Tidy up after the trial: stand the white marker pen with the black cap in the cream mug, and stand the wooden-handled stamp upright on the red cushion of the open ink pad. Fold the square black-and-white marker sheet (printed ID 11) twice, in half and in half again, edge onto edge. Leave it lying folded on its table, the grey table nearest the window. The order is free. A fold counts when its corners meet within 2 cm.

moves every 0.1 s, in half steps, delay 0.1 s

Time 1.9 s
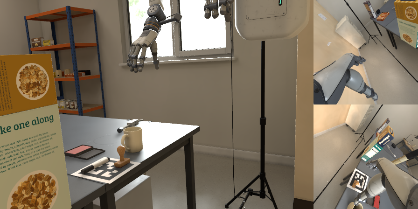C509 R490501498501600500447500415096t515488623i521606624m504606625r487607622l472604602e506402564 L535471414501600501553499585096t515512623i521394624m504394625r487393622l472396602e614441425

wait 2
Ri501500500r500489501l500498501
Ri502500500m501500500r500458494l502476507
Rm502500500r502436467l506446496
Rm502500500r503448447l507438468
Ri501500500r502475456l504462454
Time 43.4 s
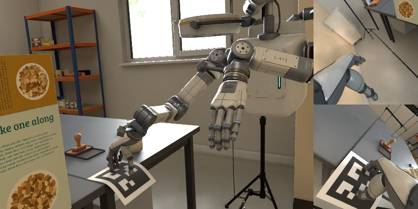C509 R460588477498600499415499553068t515505624i521588625m504589625r488588621l472590609e513546525 L535544415501600501553499585096t515512623i521394624m504394625r487393622l472396602e614513425

hold
hold
Rm499497502
hold
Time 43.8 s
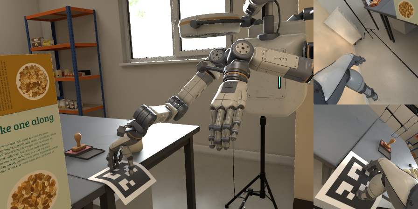C509 R460588477498600499415499553068t515505624i521588625m504588625r488588621l472590609e513546525 L535544415501600501553499585096t515512623i521394624m504394625r487393622l472396602e614513425

R504510500501500497500
R506514499508502507500m500497501
R508516498514502518500
R509518495517500523500
R507520496517500525500
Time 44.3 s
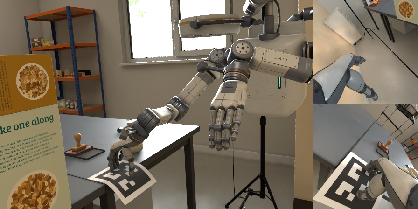C509 R461589477488599507416486553067t515505624i521588625m504587626r488588621l472590609e515547523 L535544414501600501553499585096t515512623i521394624m504394625r487393622l472396602e614513425

R505520497516500526500m500499500
R504520500516500526500
R503520501517500525500
R502520499517500525500m500499500
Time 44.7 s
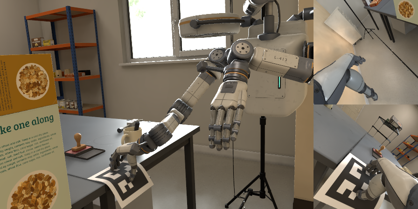C509 R461592477468593519421463549067t515505624i521588625m504587626r488588621l472590609e518549519 L535544414501600501553499585096t515512623i521394624m504394625r487393622l472396602e614513425

R500520500516500526500m500499499
R500518500516498526500
R500518500516498526500m501499500
R498516501514500522500
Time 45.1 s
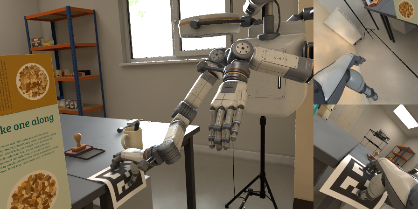C509 R460594477450581530431442543067t515505624i521588625m504588625r488588621l472590609e522550513 L535544414501600501553499585096t515512623i521394624m504394625r487393622l472396602e614513425

R500510500509500513500
R500504500i500499500
hold
Rm500498500
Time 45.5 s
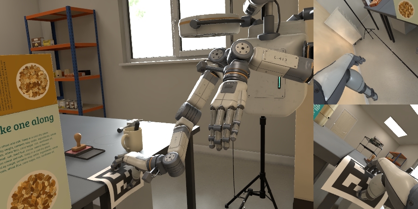C509 R460595477443575535436433539068t515505624i521589625m504588625r488588621l472590609e524550510 L535544414501600501553499585096t515512623i521394624m504394625r487393622l472396602e614513425

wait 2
R500500500t500503500i500496500m500496500r500498500l500498500
R502498499t500505500i500497500m500498500r500495500l500495500
R504496498t500509500i500496500m500498500r500494500l500495500
R504496498t500509500i500495500m500497500r500495500l500496500
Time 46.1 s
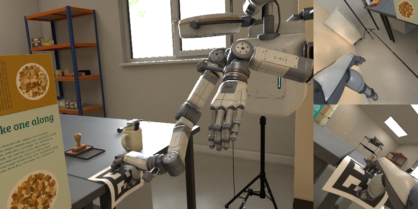C509 R460595477443575535436434539063t515508624i521586625m504587625r488585621l472586609e524550511 L535544414501600501553499585096t515512623i521394624m504394625r487393622l472396602e614513425

R502496499t500509500i500494500m500496500r500496500l500497500
R502496499t500508500i500494500m500495500r500496500l500496500
R504498498t500509499i500493500m500495499r500495500l500495500
R504498498t500509499i500493500m500494500r500495500l500495500
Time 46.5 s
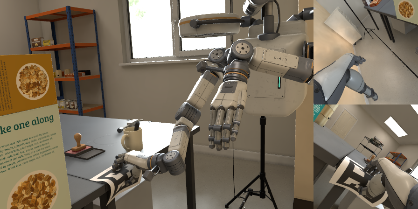C509 R461594477443575535436434539047t515519624i521581625m504582625r488580622l472581609e524550511 L535544414501600501553499585096t515512623i521394624m504394625r487393622l472396602e614513425

R503496496i500493500m500494500r500495500l500495500
R504496498t500502500r500495500l500495500
R504496498t500502500i500495500m500496500r500495500l500495500
R502496499t500504499i500495499m500496499r500495500l500496500
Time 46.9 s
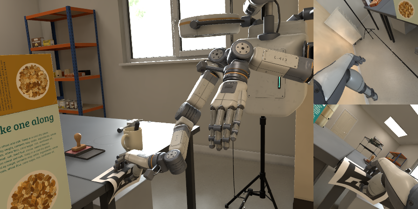C509 R462593476443575534436434539035t515525624i521575625m504576625r488573622l472575609e524550511 L535544414501600501553499585096t515512623i521394624m504394625r487393622l472396602e614513425

R504496498t500506499i500494499m500496499r500496500l500496500
R505494497t501507499i500494499m500496500r500497500
R505494497t501506499m500497500r500497500
R504492495t500505499i500496500m500497500r500497500l501498500
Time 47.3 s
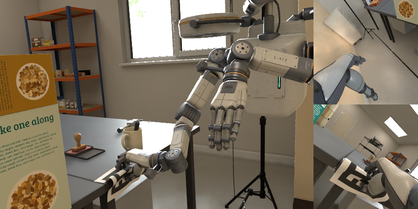C509 R463592476443575534436434539024t516530623i521569625m504571625r488569622l472570609e524551512 L535544414501600501553499585096t515512623i521394624m504394625r487393622l472396602e614513425

R506490495t500504500i500496500m500497500r500497500l501497500
R508488494t500504500m500497500r500497500l500497500
R511486494i500497500m500497500r500497500l500497500
R511486494t500504499i500496499m500497499r500497500l500496500
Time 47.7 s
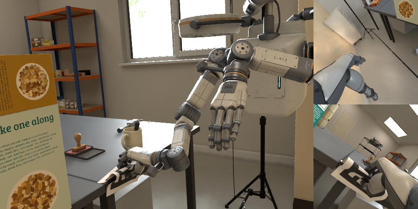C509 R464590475443575534436434539016t516535623i521565625m504568625r488565622l472567609e524550512 L535544414501600501553499585096t515512623i521394624m504394625r487393622l472396602e614513425

R511486494t500504499m500497500r500497500
R510486493i500497499m500497500r500497500l500497500
R511486494
R511486492t500502500i500498500m500498500r500498500l500498500
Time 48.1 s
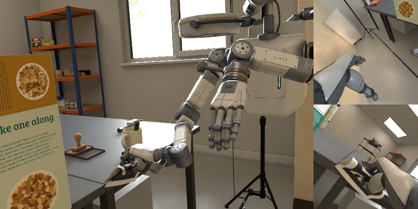C509 R466586473443575535436434539009t516539622i521561624m505564624r488562622l472564609e524550512 L535544414501600501553499585096t515512623i521394624m504394625r487393622l472396602e614513425

R511488494
R508486494t500502500i500498500m500498500r500498500
R504472498t500502500i500498500l500498500
R496460502m500498500r500498500
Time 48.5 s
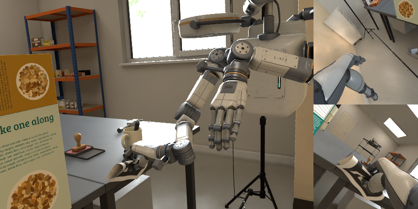C509 R469583472443575535436434539005t516540622i521559624m505562624r488560622l472562609e523550512 L535544414501600501553499585096t515512623i521394624m504394625r487393622l472396602e614513425

R481458512502500504500t500502500i500498500r500498500l500498500e494502514
R465464523504500507500t500502499i500498500m500498500r500498500l500498500e500508521
R449478536505500509500t500502499i500498500r500498500e499508523
R440490541508500511500m500498500l500498500e492504524
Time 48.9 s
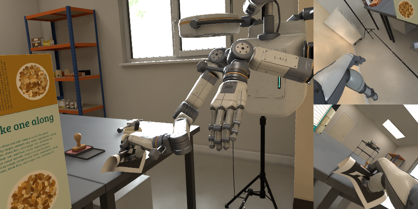C509 R463575476441573536438431538001t516542621i521557624m505560624r488557622l472559609e522551516 L535544414501600501553499585096t515512623i521394624m504394625r487393622l472396602e614513425

R438496542508500511500t500502500i500498500
R438496542507500512500r500499500
R437496544507500512500m500499500
R439496543508500511500t500503499i499497499m500498500r500498500l500499500
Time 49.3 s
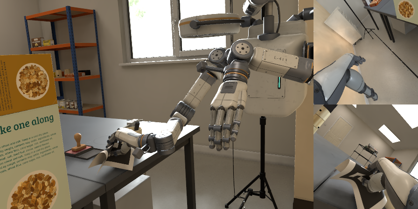C509 R449573485435565540445424534000t516543622i521557624m505558624r488556622l472558609e518549521 L535544414501600501553499585096t515512623i521394624m504394625r487393622l472396602e614513425

R450496533506500511500l500498500
R465496523504500507500i500496499
R481498512t500504499i500496499
Rr500499500
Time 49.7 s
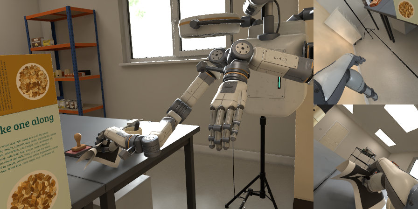C509 R439572492431559542450419531000t516543622i521557624m505557625r488555622l472556609e516548523 L535544414501600501553499585096t515512623i521394624m504394625r487393622l472396602e614513425

R500500500m500499499
Rl500499500
hold
Rm500498500
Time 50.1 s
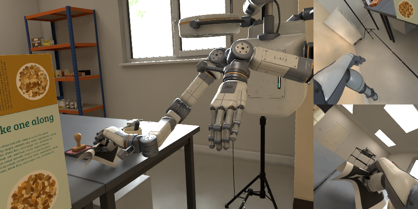C509 R439572492431559542450419531000t516543622i521557625m505557624r488554622l472555609e516548523 L535544414501600501553499585096t515512623i521394624m504394625r487393622l472396602e614513425

hold
hold
Ri500495499r500499500
Rt500505499
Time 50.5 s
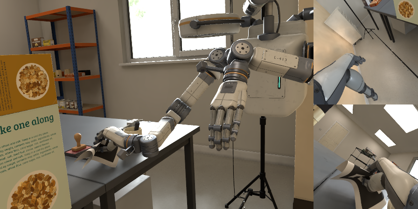C509 R439572492431559542450419531000t516543622i521557625m505557625r488554622l472555609e516548523 L535544414501600501553499585096t515512623i521394624m504394625r487393622l472396602e614513425

hold
Rm500498499l500499500
Rt500506498i499494498m500497499r500499500
hold
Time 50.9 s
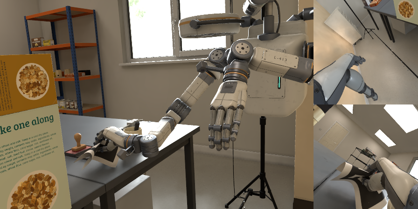C509 R439572492431559542450419531000t516543623i521557625m505557625r488553622l472555609e516548523 L535544414501600501553499585096t515512623i521394624m504394625r487393622l472396602e614513425

Rr500499500
Ri500494498
Rl501499500
R498492501r500499500
R498478501
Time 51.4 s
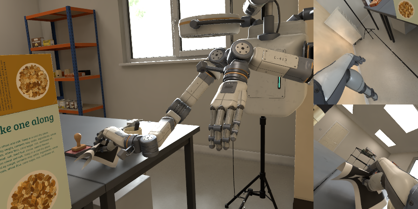C509 R439572492431559542450419531000t516543623i521557625m504556625r488552622l472554609e516548523 L535544414501600501553499585096t515512623i521394624m504394625r487393622l472396602e614513425

R492470506502500504500
R480472513506500511500
R471482518509500513500
R471492518509500513500
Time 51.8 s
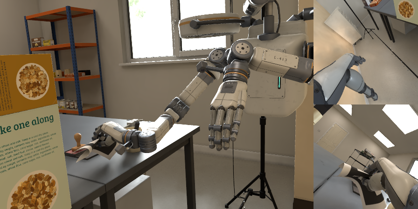C509 R435566494429555544454416529000t516543623i521556625m504556625r488551622l473553609e514546524 L535544414501600501553499585096t515512623i521394624m504394625r487393622l472396602e614513425

R480498513506500511500
R491500505
hold
hold
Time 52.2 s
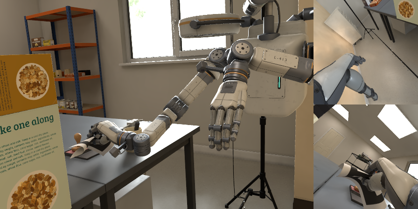C509 R432566496426549546459413526000t516543623i521556625m504556625r488551622l473553609e513545524 L535544414501600501553499585096t515512623i521394624m504394625r487393622l472396602e614513425

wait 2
R502518499
R505538497499500498500
R512544493497500495500
R517540489495500491500
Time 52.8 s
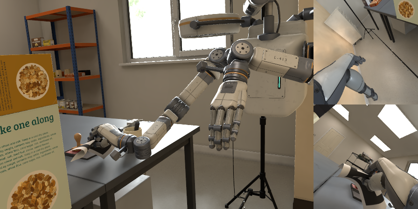C509 R432571495426550545458413526000t516543623i521556625m504556625r488551622l473553609e515547521 L535544414501600501553499585096t515512623i521394624m504394625r487393622l472396602e614513425

R524536485494500489500
R527530483492500489500
R527526483492500489500
R524522485493500488500
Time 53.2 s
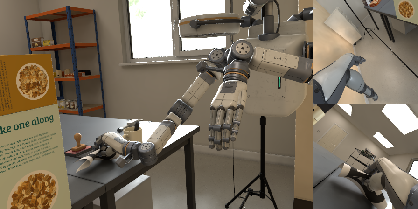C509 R438578492430558543451418530000t516543623i521556625m504556625r488551622l473553609e518549519 L535544414501600501553499585096t515512623i521394624m504394625r487393622l472396602e614513425

R521520484493500488500
R521520484491500487500
R522516486490500485500
R521514489489500483500
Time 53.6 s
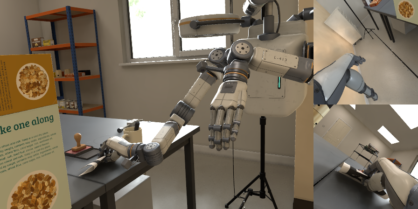C509 R443583489436567539443425535000t516543623i521557625m504556625r488551622l473553609e520551519 L535544414501600501553499585096t515512623i521394624m504394625r487393622l472396602e614513425

R517510489490500485500
R513506491491500487500e496498505
R509506495488500481500t500503499i500496498m500499499r500502500l499502500
R504506498484500474500t499495501i500501500m500503500r499507500l500506500
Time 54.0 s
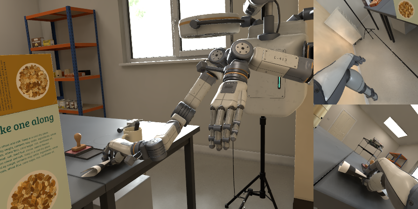C509 R447586486445576533435435540000t516543623i521557625m504556625r488551622l473553609e519551521 L535544414501600501553499585096t515512623i521394624m504394625r487393622l472396602e614513425

R504506498482500471500t499490501i500504500m500505500r500508499l500508500
R502502499481500469500t499488501i500506500m500506500r500508499l500508500
R500500500481500469500t500490501i500507500m500505501r500507500l500507500
R500502500480500470500t500490501i500506500m500505500r500507500l500507500
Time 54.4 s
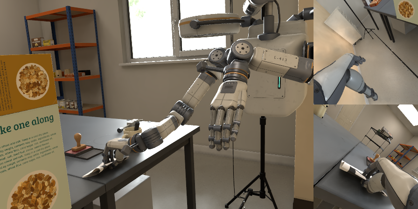C509 R448587486464590522423457548011t515535623i521561625m504562625r488560621l472562609e518550524 L535544414501600501553499585096t515512623i521394624m504394625r487393622l472396602e614513425

R500504500480500470500t500489501m500504500r500506500l500506500
R500504500481500469500t500486501i500505500m500505500r500506500l500507500
R502504499481500469500t500486501
R502506499483500473500t500485501i500505500m500505500r500505500l500505500
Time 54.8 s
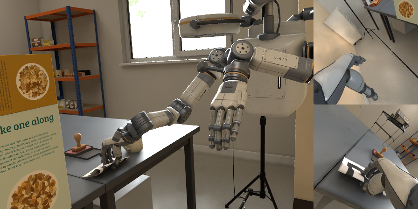C509 R449587485486599508416484552025t515527623i521567625m504567625r488568621l472570609e516548525 L535544414501600501553499585096t515512623i521394624m504394625r487393622l472396602e614513425

R500504500484500474500t499488501
R500504500486500478500t499489500i500505500m500506500r500505500l500505500
R502502499490502485500t500496500
R504502498494500489500t500501500i500506500m500507500r500505500l500505500
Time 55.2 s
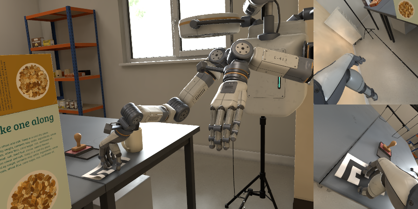C509 R450587484504600497415505553044t515513624i521572625m504572625r488573621l472575609e514547525 L535544414501600501553499585096t515512623i521394624m504394625r487393622l472396602e614513425

R505504497497500495500t500504500i500505500m500506500
R505504497t500501500i500507500m499508500r500505500l500505500
R505504497i500507500m499507501
R505504497t500499500
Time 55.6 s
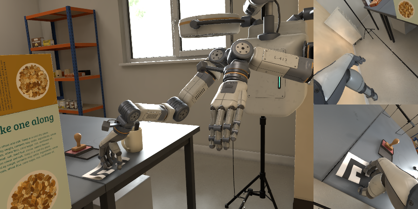C509 R451587484507600494416509553049t515515624i521578625m504579625r487578621l472580609e514547524 L535544414501600501553499585096t515512623i521394624m504394625r487393622l472396602e614513425

Rm500504501
hold
Ri500501501m500502501
Ri500500501m500501501
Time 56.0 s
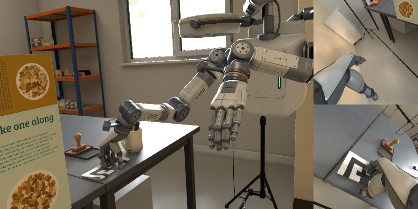C509 R452587483507600494416509553052t515514624i521582625m504582625r487580621l472582609e514547524 L535544414501600501553499585096t515512623i521394624m504394625r487393622l472396602e614513425

hold
Ri500499500m500500501
R501500502495500491500m500500501
R501492502491500482500t500502500i500498500m500499501r500499500l500499500
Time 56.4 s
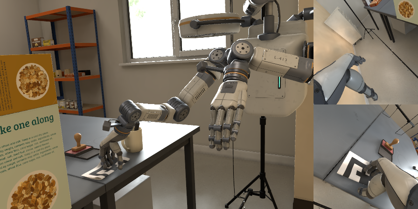C509 R452587483509599493416511553052t515514624i521581626m504581626r487580621l472582609e514546524 L535544414501600501553499585096t515512623i521394624m504394625r487393622l472396602e614513425

R497486504487500480500t500504500m500499500r500496500l500496500
R494482505487500480500t500501500m500498499r500499500l500499500
R493484504491500487500t500502500i500498500m500498499r500495500l500495500
R493492504t500506499i500496499m500497499
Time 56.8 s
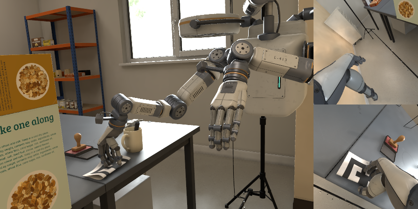C509 R452583484523596485418527551048t515516624i521579626m504579625r487577621l472579609e511543524 L535544414501600501553499585096t515512623i521394624m504394625r487393622l472396602e614513425

R495498503499502498500t500504500i500495500m500495500
R496500505t500504500i500495500r500496500l500496500
R496500505t500503500i500495500m500496500
R495502503t500503500i500494500m500495500r500495500l500495500
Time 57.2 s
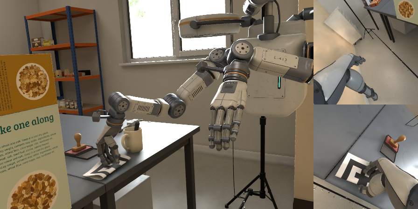C509 R451583485523596484419528551037t515521624i521573626m504574625r487572621l472573609e511542524 L535544414501600501553499585096t515512623i521394624m504394625r487393622l472396602e614513425

R495502503t500503500i500495500m500495500
R495502503t500503500i500495500m500495500r500495500l500496500
R495502503t500503500i500495500m500495500l500497500
R495502503t500503500i500497500m500495500
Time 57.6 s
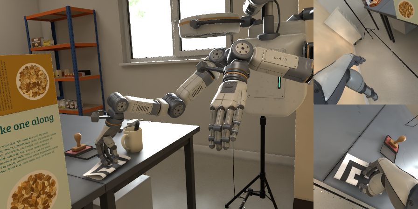C509 R449584485523596484419528551027t515525624i521567625m504568625r487566621l472569609e510542524 L535544414501600501553499585096t515512623i521394624m504394625r487393622l472396602e614513425

R496504502501500502500t500501500m500499500r500496500l500495500
R500510500502500504500m500499500r500498500l500497500
R502514499503500505500t500501500i500498500r500495500l500495500
R502514499505500506500t500500501i501500500r500499500l500499500
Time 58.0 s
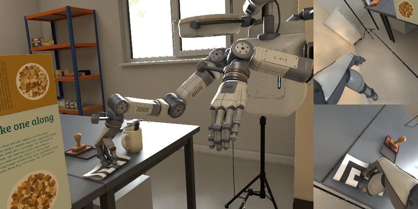C509 R449585485521597485418526552024t515526624i521565626m504566625r488563621l472565609e511543524 L535544414501600501553499585096t515512623i521394624m504394625r487393622l472396602e614513425

R504514498509500513500t500502500i500498500r500497500l501497500
R505512497514500522500t500501500i500501500m500499500r500501500l501500500
R507510496517500525500t500502500r500504500l500504500
R507512496518500526500l500505500e513514507
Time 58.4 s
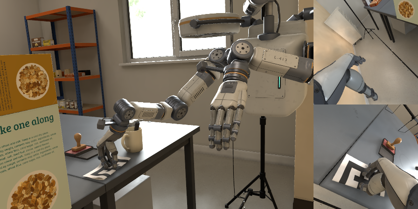C509 R449587485507600495416509553021t515527624i521563625m504565625r487563621l473564609e514546524 L535544414501600501553499585096t515512623i521394624m504394625r487393622l472396602e614513425

R505512497514500522500
R504512498510498515500i500503501
R504514498506498508500t500501500i500501500
hold
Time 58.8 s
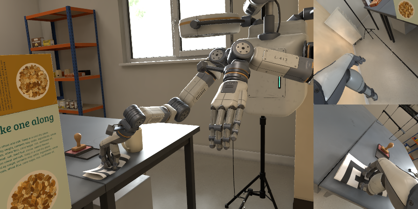C509 R449587485494600502415494553022t514528624i521566626m504565625r487566621l473568609e515547525 L536544415501600501553499585096t515512623i521394624m504394625r487393622l472396602e614513425

Rt501501500i500499500
hold
hold
Rt502500500
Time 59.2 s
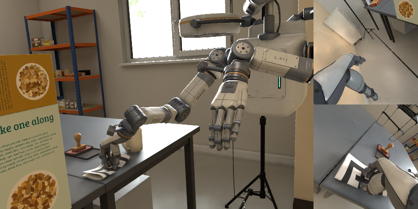C509 R450587484494600502415494553021t514529624i521565626m504565625r487566621l473568609e515548525 L536544415501600501553499585096t515512623i521394624m504394625r487393622l472396602e614513425

R502510504
R504496503501502497500
R508482498498500496500t502499501
R518468491495496496500t500499501
R527466488495492494500t499491500i500509499m500509500r500508500l500508500
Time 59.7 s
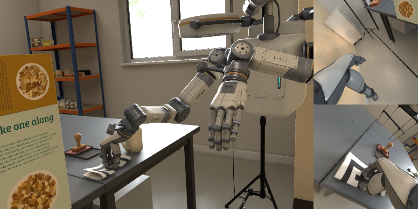C509 R451585484496600501415496552021t516529624i521565626m504565625r487566621l473568609e515548526 L535544414501600501553499585096t515512623i521394624m504394625r487393622l472396602e614513425

R532472488494490492500t499491500r500509500l500509500
R535478486491488491500t499494500i500506500m500506500r500506500l500506500
R537484485490488489500t500492500i500508500m500508500r500508500l500508500
R540488486493490490500
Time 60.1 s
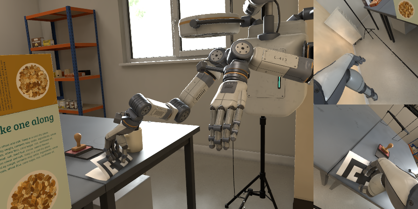C509 R459579481502600495411504545037t515521625i521573625m504573625r487574621l472576609e516549528 L535544414501600501553499585096t515512623i521394624m504394625r487393622l472396602e614513425

R545492490496494493500
R548496504498496496500i500502500
R541500535t500499500
R533504555
